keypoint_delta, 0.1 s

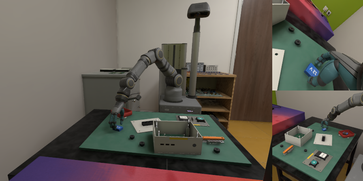R -91 313 663, 0 100 0, -51 0 -86, 42, tips 13 12 104, 20 66 105, 6 67 105. Base. Camera 1010, 0 21 98, 100 0 0

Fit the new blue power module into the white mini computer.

R500512500502500504498500496t500499500i500500500m500500500 B500500500
